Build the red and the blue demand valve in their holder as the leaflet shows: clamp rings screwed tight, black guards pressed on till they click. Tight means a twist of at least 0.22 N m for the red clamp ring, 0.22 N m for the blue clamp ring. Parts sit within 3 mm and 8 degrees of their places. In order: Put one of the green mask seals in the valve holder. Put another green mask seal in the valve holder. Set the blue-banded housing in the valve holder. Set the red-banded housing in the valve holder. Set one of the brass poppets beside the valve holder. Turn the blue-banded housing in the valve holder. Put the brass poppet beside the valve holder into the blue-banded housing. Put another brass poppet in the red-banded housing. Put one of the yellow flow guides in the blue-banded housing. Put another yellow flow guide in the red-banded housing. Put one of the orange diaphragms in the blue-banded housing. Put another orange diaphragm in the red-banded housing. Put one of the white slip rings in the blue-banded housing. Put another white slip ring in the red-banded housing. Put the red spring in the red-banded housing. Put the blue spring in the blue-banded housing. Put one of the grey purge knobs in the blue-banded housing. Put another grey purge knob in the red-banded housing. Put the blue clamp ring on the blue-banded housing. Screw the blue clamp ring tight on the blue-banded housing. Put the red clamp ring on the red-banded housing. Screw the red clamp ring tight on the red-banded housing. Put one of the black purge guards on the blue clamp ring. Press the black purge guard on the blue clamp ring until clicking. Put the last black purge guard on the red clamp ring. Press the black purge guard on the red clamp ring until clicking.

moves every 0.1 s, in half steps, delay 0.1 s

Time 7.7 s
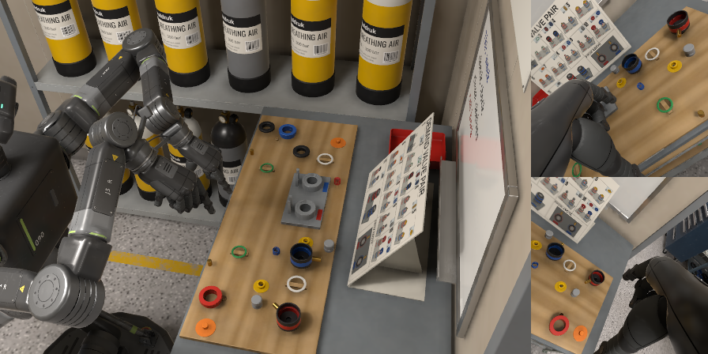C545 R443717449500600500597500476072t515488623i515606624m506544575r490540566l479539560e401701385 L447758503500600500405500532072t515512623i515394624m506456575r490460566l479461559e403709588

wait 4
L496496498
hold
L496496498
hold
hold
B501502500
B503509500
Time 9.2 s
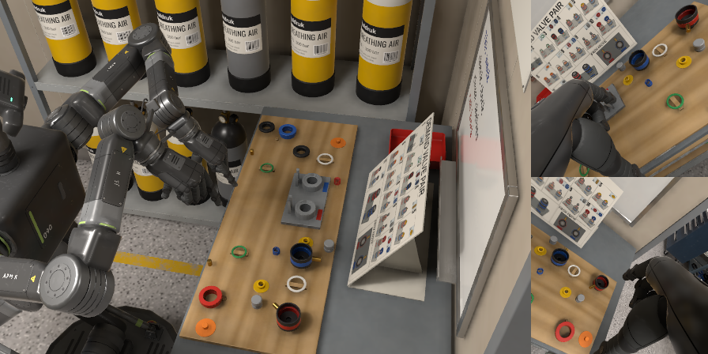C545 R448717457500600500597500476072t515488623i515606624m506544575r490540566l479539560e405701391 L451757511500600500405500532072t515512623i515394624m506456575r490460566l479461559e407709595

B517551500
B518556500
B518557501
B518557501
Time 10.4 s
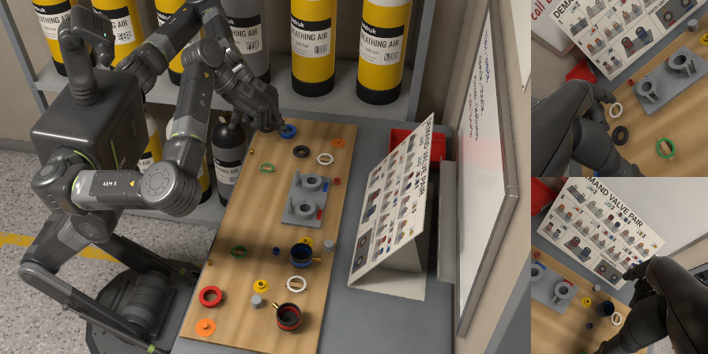C545 R481717511500600500597500477072t515488623i515606624m506544575r490540566l479539560e438701444 L484758565500600500405500532072t515512623i515394624m506456575r490460566l479461559e440708648

hold
hold
hold
hold
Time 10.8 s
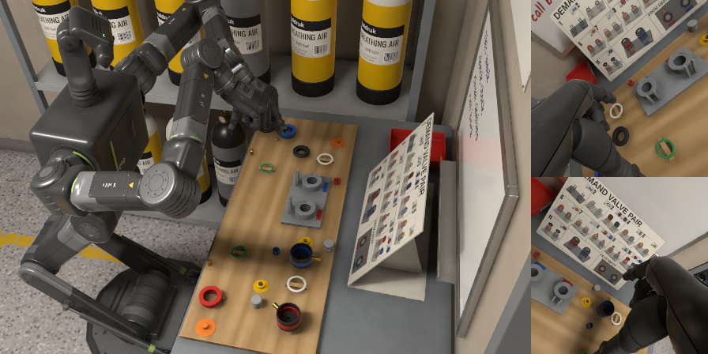C545 R480717509500600500597500477072t515488623i515606624m506544575r490540566l479539560e439701445 L484757564500600500405500532072t515512623i515394624m506456575r490460566l479461559e440708649

hold
hold
hold
R494504492500498500500t500503501i500498501 L496502496500502500500t500497501i500502501
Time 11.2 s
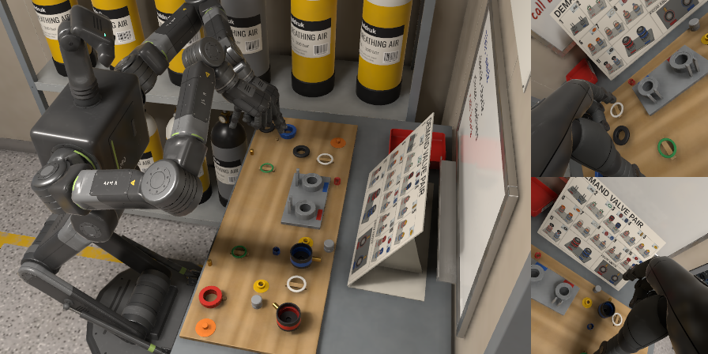C545 R481717511500600500597500477072t515488623i515606624m506544575r490540566l479539560e439701446 L484758565500600500405500532072t515512623i515394624m506456575r490460566l479461559e440709649

R490514490500494500500t500508502i500492502e490496482 L498508498500506500500t500492502i500508502
R486528482500490500500t500511501i500488501e479494459 L498520500500514500500t500489501i500512501
R479542471500484500500t500512500i500489500e467494441 L496530500500522500500t500488500i500511500
R473562461500478500500t500510500i500493499e456500423 L494544498500528500500t500490500i500507499
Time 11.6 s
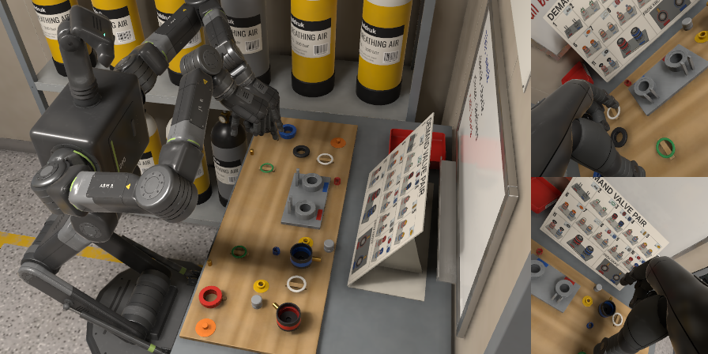C545 R479721508500600500598500482056t515498625i515594626m506544575r490540566l479539560e437700442 L484760565500600500408500538056t515502625i515406626m506456575r490460566l479461559e439710650

R467578453500472500500t500510500i500492500e456524419 L496554498500534498500t500490500i500508500
R465586451502470500500t500505500i500495500m500500499e460554419 L496558498500538498500t500495500i500505500
R467592451502470500500t501519499i501480499m500500497r500501498l500501498e460570423 L496560500500540500500t501481499i501520499m500500497r500499498l500500498e490520508
R471592455500470500500t500502500i500498500m500499500r500501500l500501500e458580431 L498560498500540500500t500498500i500502500m500500499r500499500l500500501e492524506
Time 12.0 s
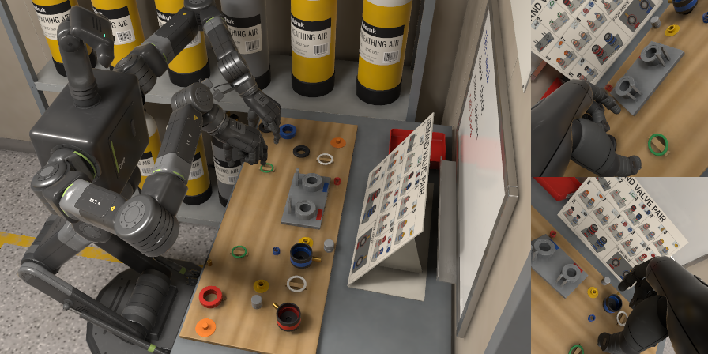C545 R473737499500600500600500501040t515509625i515584626m506544574r490540566l479539559e429705426 L483772564500600500419500559040t515491625i515416626m506456574r490460566l479461559e437716652

R471594457500468500500t500505499i500495499m500500501l500500501e454584437 L496560498500540500500t500495499i500505499l500500501e496522506
R471600461500468502500t499495500i499506500r500500501e447580441 L496564500500540500500t499505500i499494500m500500502r500500501e500522502
R475598463500470500500 L496558498498540498500m500500501e504512498
R477600465500470500500 L496554498498536500500
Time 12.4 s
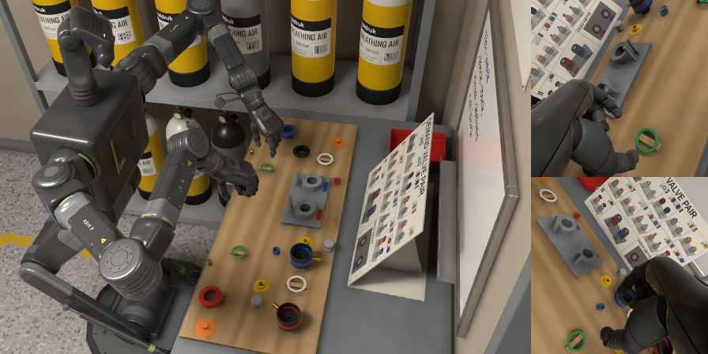C545 R468757491500600500597500522033t515514624i515580625m506544574r490540566l479539560e420721413 L483784564500600500439500579033t515486624i515420625m506456574r490459566l479461560e437720653

R479602469502470500500 L496544498500530500500
R481604474502468500500 L498532500500522500500
R485604478500468500500 L498520500500514498500
R490592484500474500500 L498510500
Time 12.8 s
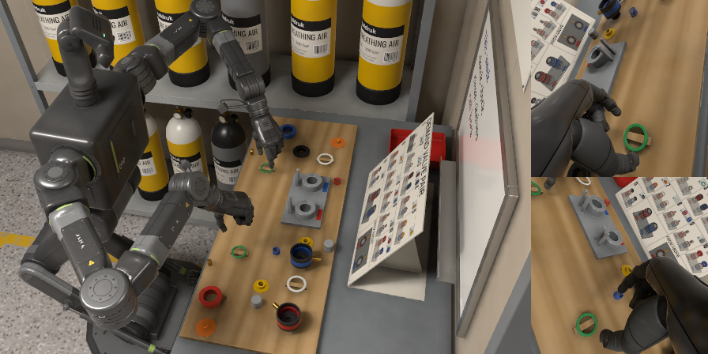C545 R464778485500600500590500543036t515512624i515582626m506544574r490540566l479539560e408734405 L483793564500600500455500589036t515488624i515418625m506456574r490459566l479461560e439721652

R492580490500478500500 L498502500500502500500
R496556496500484500500
R498536498500488500500
R498516500
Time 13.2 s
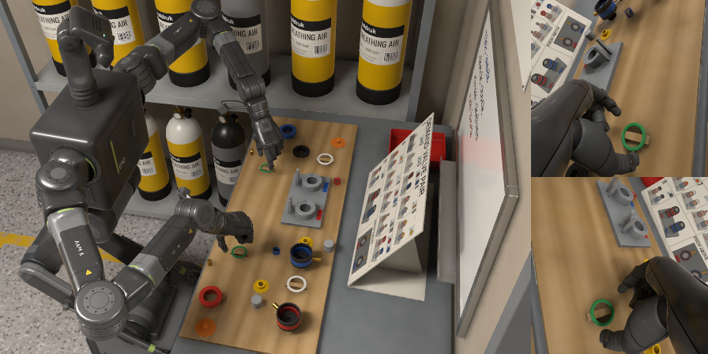C545 R463792484500600500583501555036t515512624i515582626m506544574r490540566l479539560e402741403 L483794564500600500457500590036t515488624i515418625m506456574r490459566l479461560e439722652

hold
hold
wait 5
L500500500
L500506500
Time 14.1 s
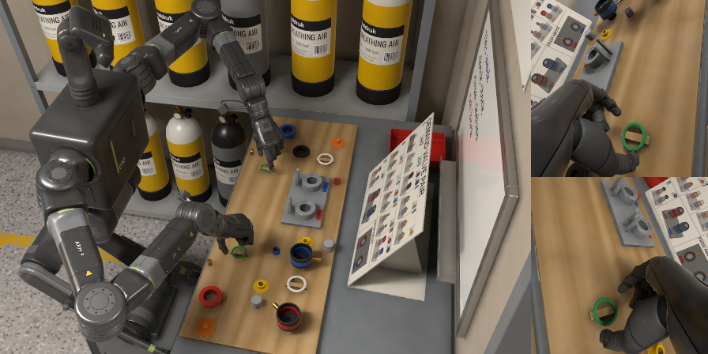C545 R463794484500600500582500557036t515512624i515582626m506544574r490540566l479539560e402742403 L483794564500600500457500590036t515488624i515418625m506456574r490459566l479461560e439722652

L502510498
L500510498
L500510500
L500510500
